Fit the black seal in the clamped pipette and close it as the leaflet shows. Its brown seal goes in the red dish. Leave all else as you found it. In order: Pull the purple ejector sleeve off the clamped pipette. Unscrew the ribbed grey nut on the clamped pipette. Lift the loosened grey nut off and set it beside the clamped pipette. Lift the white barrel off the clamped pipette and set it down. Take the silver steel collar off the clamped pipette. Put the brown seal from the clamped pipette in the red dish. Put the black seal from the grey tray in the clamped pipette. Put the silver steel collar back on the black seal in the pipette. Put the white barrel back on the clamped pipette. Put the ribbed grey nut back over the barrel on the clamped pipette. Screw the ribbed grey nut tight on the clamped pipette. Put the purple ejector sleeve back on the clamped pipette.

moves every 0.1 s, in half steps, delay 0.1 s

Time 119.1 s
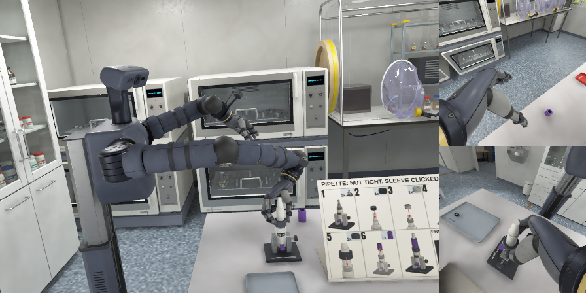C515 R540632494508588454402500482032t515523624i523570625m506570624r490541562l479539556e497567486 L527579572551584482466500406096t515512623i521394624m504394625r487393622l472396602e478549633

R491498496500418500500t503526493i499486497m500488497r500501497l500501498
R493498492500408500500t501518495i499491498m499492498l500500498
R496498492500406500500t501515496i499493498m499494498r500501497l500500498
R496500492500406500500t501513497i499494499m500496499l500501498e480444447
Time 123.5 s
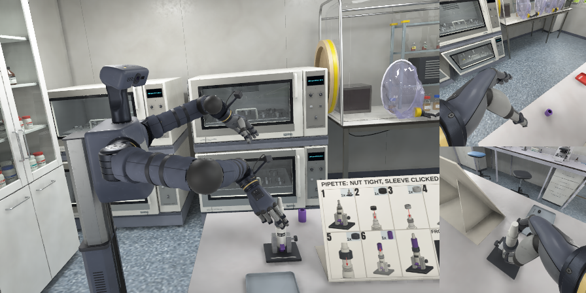C515 R539632493547588505509501400048t515515624i524578625m506578625r490540566l478539559e486570446 L527579572551584482466500406096t515512623i521394624m504394625r487393622l472396602e478549633

R500498510499604504500e538452619
R503498510499604502500e526462615
R507496508500602500500e517492596
R508496506501600498500e511528568
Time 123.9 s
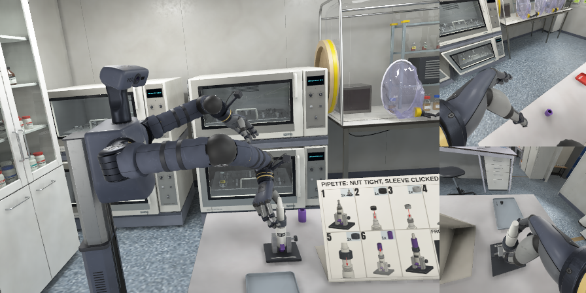C515 R539632494536588469435500424048t515515624i524578625m506578625r490540566l479539559e496561472 L526579572551584482466500406096t515512623i521394624m504394625r487393622l472396602e478549633

R506500502502586501500e507540550
R504502498502564501500e504526541
R503500500500538500500
R502496501498516499500
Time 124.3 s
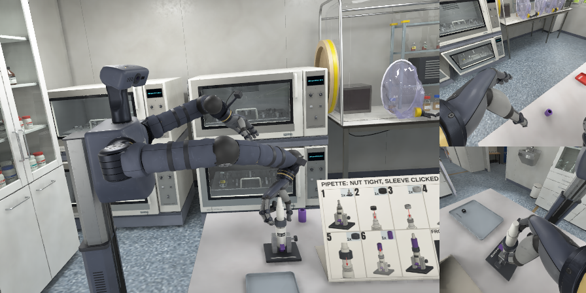C515 R539632494508588454402500481048t515515624i524578625m506578625r490540566l479539559e497568486 L527579571551584482466500406096t515512623i521394624m504394625r487393622l472396602e478549633

hold
hold
Rt500501500i500499500
Rt500505500i500495500m500495500
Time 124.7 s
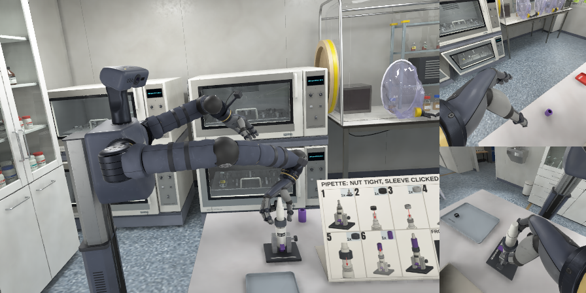C515 R539632494507588453401500485048t515515624i524578625m506578625r490540566l479539559e498568486 L526579572551584482466500406096t515512623i521394624m504394625r487393622l472396602e478549633

hold
R500500500t500505500i500495500m500495500
Rt500504500i500495500m500495500
Rt500501500
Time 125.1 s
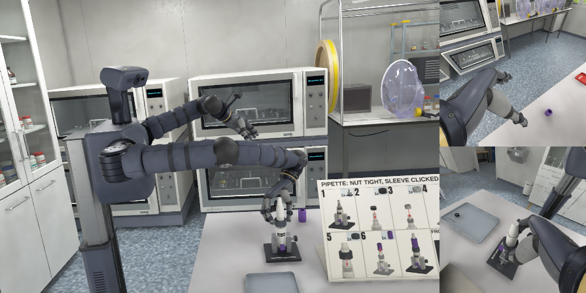C515 R539632494507588453401500485038t515519624i524572625m506573625r490540566l479539559e498568486 L526579572551584482466500406096t515512623i521394624m504394625r487393622l472396602e478549633

Rt501509498i499497499m500497499r500500499l500500499
Rt502523494i498491498m499491497r500500497l500500497
Rt503535488i498485496m499485494
R497500500500486500500t503533489r500500497l501500497
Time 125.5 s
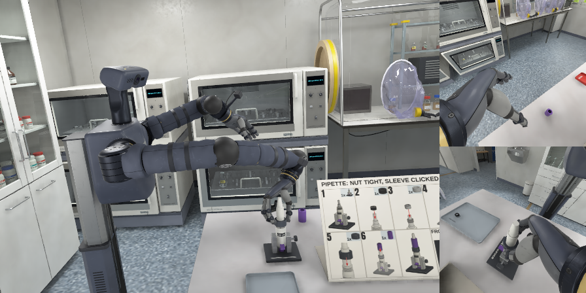C515 R540632494507588453401500485032t515522624i523570625m506570625r490540564l479540557e498568486 L527579572551584482466500406096t515512623i521394624m504394625r487393622l472396602e478549633

R496500499500468500500t503533489i498483495m500484494r500500497e498472486
R494498498501444498500t502531490i498484496m500485495l500500498
R492498497501420498500t501528492i498486497m500487496r500500497l500500498
R492498497500408500500t501523494i499489498m500489497l500500498
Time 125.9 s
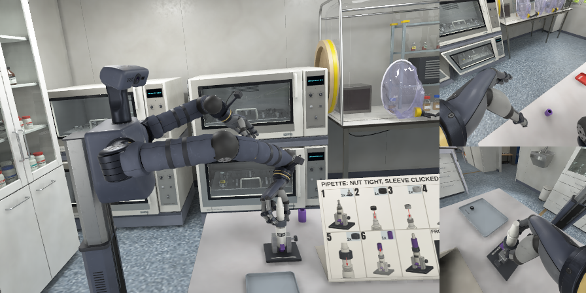C515 R539632494526588460416501446032t515522624i523569625m506570625r491540561l479540555e497559480 L526579572551584482466500406096t515512623i521394624m504394625r487393622l472396602e478549633

R494500495499406502500t500519495i499491498m500491498r499500497l500501498
R495500494499406502500t500514497i499494498m500493498l500501498
R496500492500406500500t500510498i499495499m500495499r500501498l500501498
R496500492502408501500t500509499i500496499m500496499e472488408
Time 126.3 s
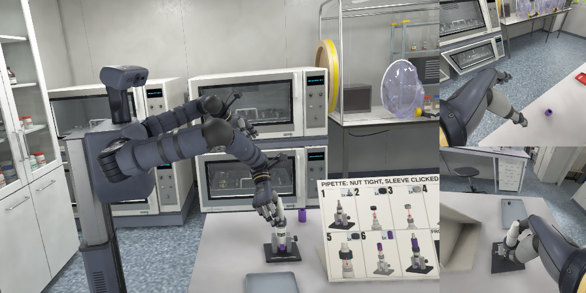C515 R539632494544588483464500407033t515522624i523570625m506570625r490540558l479541552e494551472 L526579572551584482466500406096t515512623i521394624m504394625r487393622l472396602e478549633

R499500492500408503500t500511498i500495499m500495499l500501499e465526381
R502500491500406500500t500514497i499493498m500493498r499501499e451540370
R503500492501406498500t500515497e437530377
R503500492501406498500r500501499e422528381
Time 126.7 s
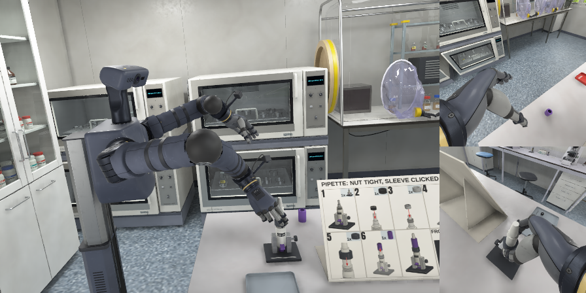C515 R539632494544588517535500406033t515521624i524570625m506570625r490541557l478542551e485553448 L526579571551584482466500406096t515512623i521394624m504394625r487393622l472396602e478549633

R504500495500406500500t500517497m500493498r500502499e413542386
R505500496500404500500t500517496i499492499m500492498e409550401
R506502495501404498500i499491498m500491497
R506502495501422498500t501515496
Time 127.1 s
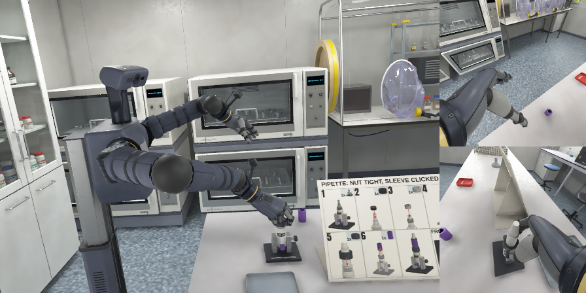C515 R539632493521589541588501453033t515523624i524571625m507571625r490543556l478542551e467561424 L526579571551584482466500406096t515512623i521394624m504394625r487393622l472396602e478549633

R504500498501448498500t500514497i499491498
R504500501500464500500
R503502500502468501500
R503500500502468501500
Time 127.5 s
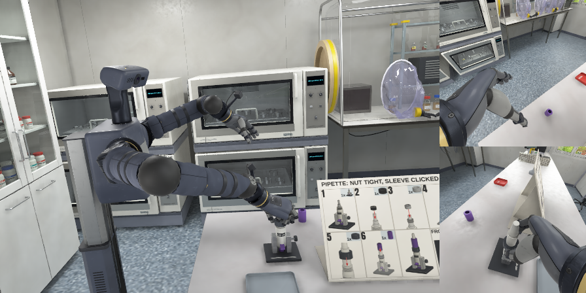C515 R540632494504589546600500491033t514522624i524570625m507571625r490543556l478542551e461560420 L527579572551584482466500406096t515512623i521394624m504394625r487393622l472396602e478549633

R503500500500468500500
R503500500500468500500e508494506
R503500500500470500500
R503500500500472500500t501514497i499493499m499492498
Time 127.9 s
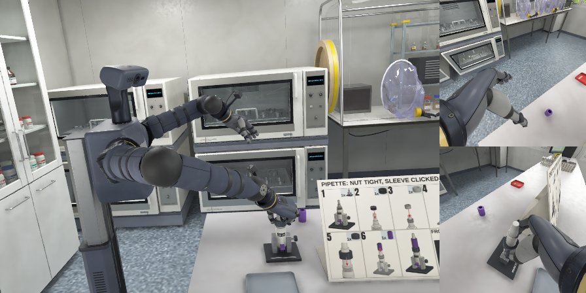C515 R540632493491588546598500518033t514522624i524570625m507571625r490543556l478542551e463557421 L526579572551584482466500406096t515512623i521394624m504394625r487393622l472396602e478549633

R503500500500478500500
Rm500493498
Rt501514497i499494498
Rt500513497m500494498
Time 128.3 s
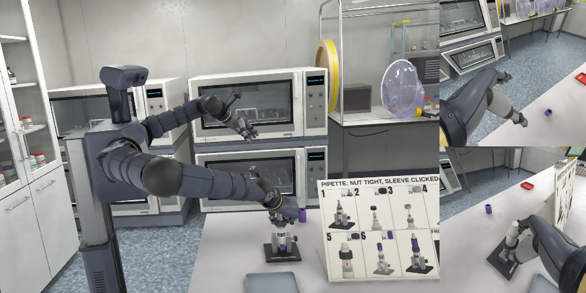C515 R540632493487588545596500528033t515522624i524570626m506570625r490543556l478542551e463561421 L526579571551584482466500406096t515512623i521394624m504394625r487393622l472396602e478549633

Rt500512498i500495499m500495499
R498500499501506498500t500505499i500498500m500498499e494504495
R498502499500516500500t500499500i500500501m500501500e492504494
R498502499499526502500t500498500i500502500m500502500e492496494
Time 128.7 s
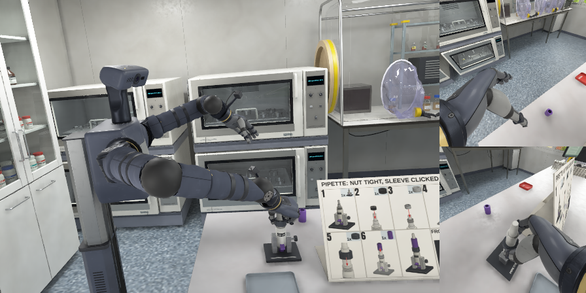C515 R540632493489588546597500524034t515521624i524570626m506571625r490543556l478542551e462561420 L526579572551584482466500406096t515512623i521394624m504394625r487393622l472396602e478549633

R496502499500532500500t500497500i500503500m500503500
R494502501500534500500t500496500i500504500m500504500
R496500502500538500500t500495500i500507500m500505500r500499502l500499501
R497500500500550500500t500497500m500504500r500498506l501498505
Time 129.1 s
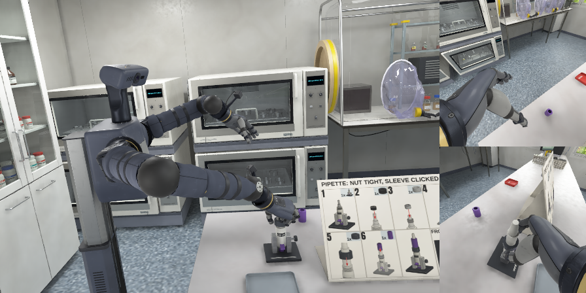C515 R539632493501588547600500496044t515517624i524575626m506576625r490543556l478541551e460561419 L526579572551584482466500406096t515512623i521394624m504394625r487393622l472396602e478548633

R497500500500560500500i500503500r500499504l500499504
R496498502500564500500r500497504l500499503e522512514
R496498505500578500500r500498504l500500502
R495498506498594499500
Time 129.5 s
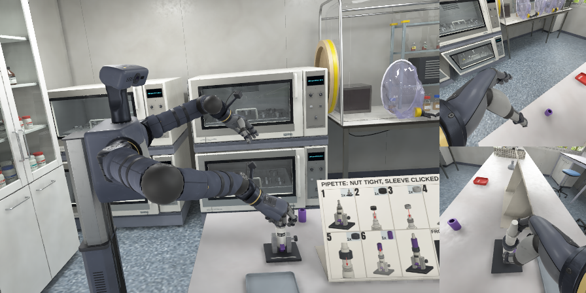C515 R539632493524588540585501448048t515515624i524578626m507578625r490540562l478540556e465565422 L526579571551584482466500406096t515512623i521394624m504394625r487393622l472396602e478549633

R496500509500600500500l501500502e588502582
R496500509500602500500r500500502
R497500508499604502500l500500502
R497504510498602503500r500501501e573504613
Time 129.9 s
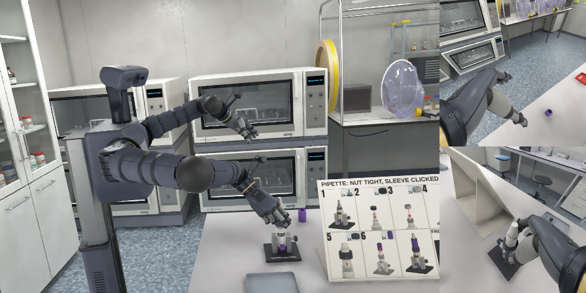C515 R539632493545588517534501406048t515515624i524578626m507578625r490539565l479540558e479566436 L526579572551584482466500406096t515512623i521394624m504394625r487393622l472396602e478549633

R497504510498602503500r500501501e563474623
R500500510499604502500e549456625
R502498511500604503500l501499501e535458619
R503498510500602503500e523474608
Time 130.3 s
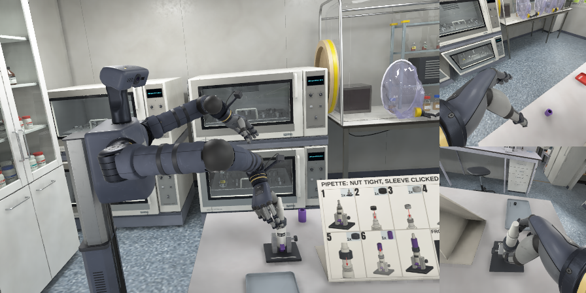C515 R539632494543588480458500409048t515515624i524578626m507578625r490540566l478540559e493563461 L526579572551584482466500406096t515512623i521394624m504394625r487393622l472396602e478549633

R505496506500600500500e516506585
R506498505500598500500
R506500502502582501500
R506502499502560501500e504526541
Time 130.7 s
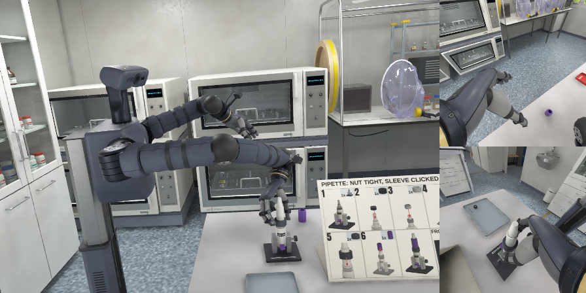C515 R539632494517588456407500463048t515515624i524578626m507578625r490540566l479539560e497564480 L526579572551584482466500406096t515512623i521394624m504394625r487393622l472396602e478549633

R503500500501534498500
hold
hold
R500500500500500500500
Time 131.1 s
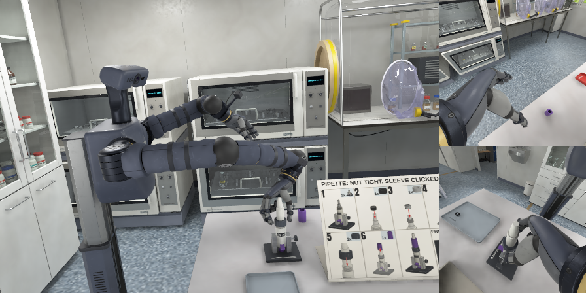C515 R539632494508588454401500483048t515515624i524578626m507578625r490540566l479539560e498567485 L526579572551584482466500406096t515512623i521394624m504394625r487393622l472396602e478549633

hold
hold
Rt500503500i500496500m500497500
Rt500505500i500494500m500495500
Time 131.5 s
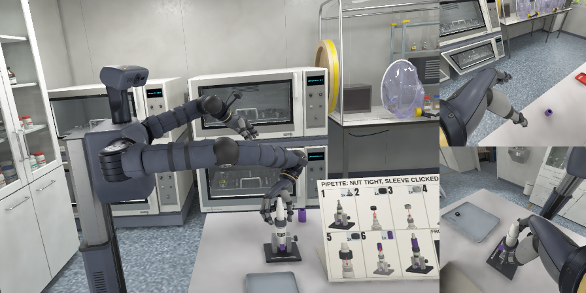C515 R539632494508588454401500484048t515515624i524578626m507578625r490540566l479539560e498568486 L527579572551584482466500406096t515512623i521394624m504394625r487393622l472396602e478549633

Rt500505500i500494500m500495500
Rt500505500i500494500m500495500
Rt500504500m500495500
Rt500503499i499498499m500499499
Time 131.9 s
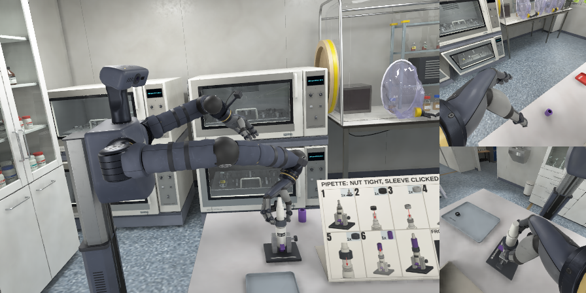C515 R539632494508588454401500484036t515520625i524570626m506571625r490540566l479539560e498568486 L527579572551584482466500406096t515512623i521394624m504394625r487393622l472396602e478549633

Rt501512497i499494498m500496498r500500498l500500498
Rt502522494i498489497m499491497r500500497
R500498500500498500500t503528492i498486496m499488496l501500497
R497498500500484500500i498486496r500500497
R496498499500464500500t502528492i499484496m500487496r500500497l501501497
